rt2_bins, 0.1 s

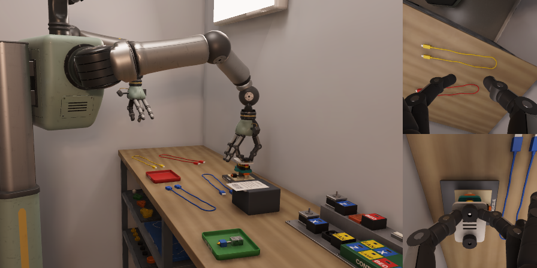R 661 -249 106, 0 0 -100, -94 34 0, 19, tips 0 -20 145, 23 89 140, 0 17 146, -23 78 145. L 502 305 209, 0 -1 -100, 0 100 -1, 39, tips 0 29 145, 23 -102 129, 0 -28 146, -23 -103 129. Base. Camera -393 -1235 431, 63 76 -16, 77 -64 2

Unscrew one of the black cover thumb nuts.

0 128 128 128 127 128 171 245 128 128 128 128 128 128 128 128 128 128 128 128 128 128 128 128 128 128 174 128 128 128 128 128 128 128 128 128 128 128 128 128 128 128
